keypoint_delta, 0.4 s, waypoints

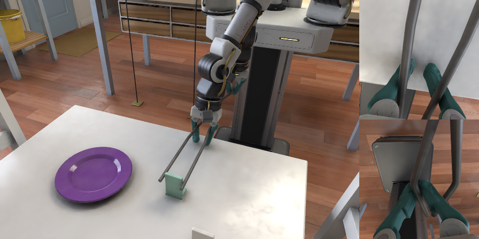R 173 458 818, -6 99 9, -99 -7 13, 0. L 57 477 584, -13 96 -23, -92 -3 38, 14. Camera 1227, 0 58 82, 100 1 0

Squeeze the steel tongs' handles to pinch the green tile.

R500500500500499500500499500 L500499502509500495493499501
